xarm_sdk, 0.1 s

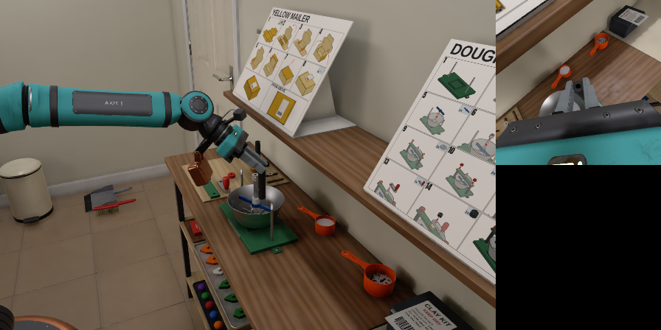R 835 -13 250, 68 -34 -65, -44 -90 0, 18. Base. Camera 557 -900 722, 23 86 -45, 96 -27 -2
arm.set_servo_cartesian([834.6, -13.3, 249.8, 179.9, -49.7, -26.1])
arm.set_gripper_position(138)
base.move(0.0, 0.0, 0.0)

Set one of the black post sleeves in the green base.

arm.set_servo_cartesian([852.2, -44.8, 243.1, 179.9, -50.1, -21.6])
arm.set_gripper_position(0)
base.move(-0.1, -0.2, 0.0)
